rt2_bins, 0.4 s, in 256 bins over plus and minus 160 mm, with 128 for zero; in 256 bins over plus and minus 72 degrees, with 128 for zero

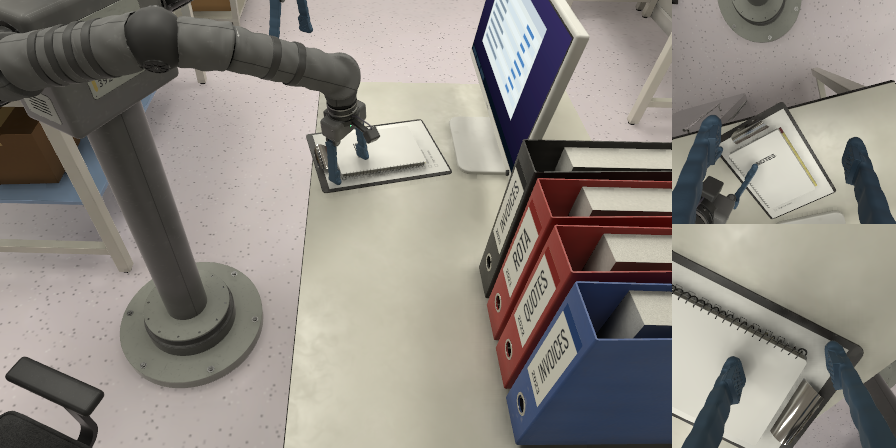R 580 169 36, 3 14 -99, -20 -97 -15, 84. L 380 250 257, 0 0 -100, -6 100 0, 124. Camera 1002 -607 785, -34 59 -73, 86 51 0

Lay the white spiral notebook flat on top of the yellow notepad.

0 114 118 170 128 128 128 60 128 128 128 128 128 128 0
